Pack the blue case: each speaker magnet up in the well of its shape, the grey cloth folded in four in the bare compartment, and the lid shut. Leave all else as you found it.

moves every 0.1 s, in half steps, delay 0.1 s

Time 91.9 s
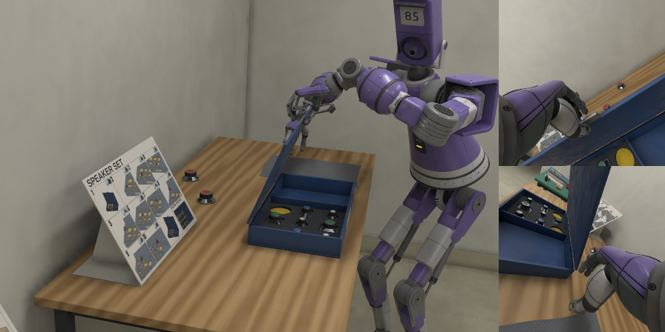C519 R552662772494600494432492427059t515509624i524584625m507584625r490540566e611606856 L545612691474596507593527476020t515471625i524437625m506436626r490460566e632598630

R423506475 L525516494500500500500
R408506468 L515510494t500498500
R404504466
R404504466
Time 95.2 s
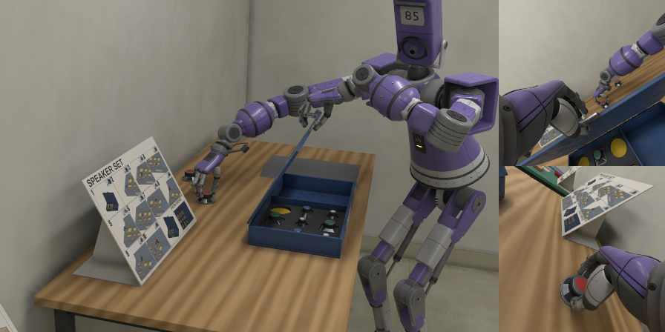C519 R473688719494600494432491427043t515518624i524576625m507577625r490540566e551617776 L554616689473596507593528476019t515470624i524437625m506436626r490460566e638600627

Rt501512498i499496499m500497499r500500497
Rt502519496i499492499m499493498
Ri499491498r500500497
Rt501519495i499488498m500489497r500500497
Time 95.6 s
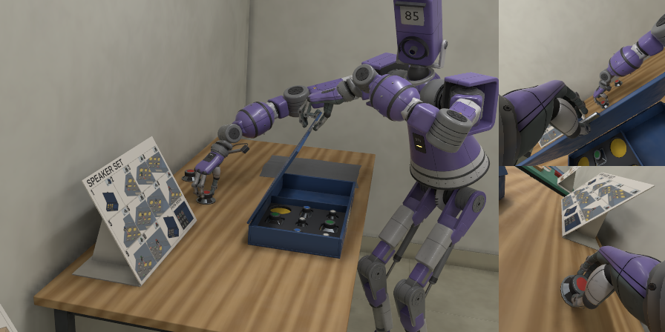C519 R473688719494600494432492427038t515521624i524574625m506575625r490540563e551617776 L554616689473596507593528476018t515470625i524437625m506436626r490460566e638600627

R500500500
Rr500500497
R500496500t501520496r500501497 L498498502
R500472500 L490494503
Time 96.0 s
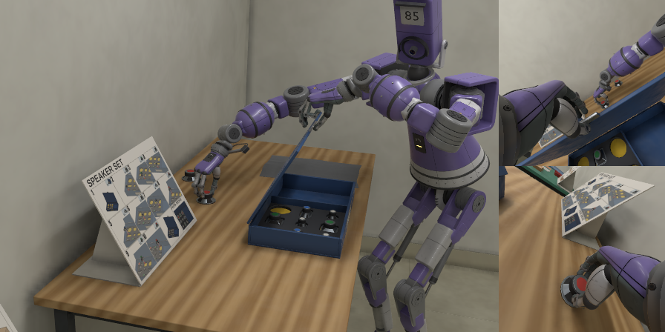C519 R473688719494600494432492427038t515521624i524573625m507574625r490540560e551617776 L554616689473596507593528476018t515470625i524437625m506436626r490460566e638600627

R500444502t502520495r500501498 L477488507
R507418509e487432549 L462482511
R517412523r500501498 L449478515498500498500
R535426550 L439478515t500497499
